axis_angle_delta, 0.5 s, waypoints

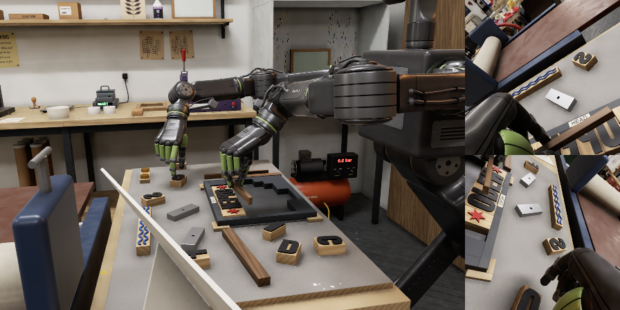R 617 -186 63, 0 0 -100, 39 92 0, 34, tips 15 13 124, 15 80 125, 6 44 74, -10 40 66, -21 39 60. L 497 47 88, 9 1 -100, -98 -18 -9, 0, tips 14 -36 125, 16 -55 126, 6 -43 67, -9 -41 60, -21 -40 54. Base. Camera 657 906 386, -17 -95 -26, -98 18 -2

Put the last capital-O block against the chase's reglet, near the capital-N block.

right position: 0.0 -0.1 0.0; gripper: 3.3; thumb: 0.1 0.0 0.0; index: 0.0 0.0 0.0; middle: 0.0 0.0 -0.1; little: 0.0 0.0 0.0
left position: -4.1 -3.7 -2.1; rotation: 0.07 0.35 0.93 1.9; thumb: 0.1 -0.8 -0.3; index: 0.1 0.7 -0.3; middle: 0.0 0.0 0.1; ring: 0.0 0.0 0.0; little: 0.0 0.0 0.0
base: 0.0 0.0 0.0
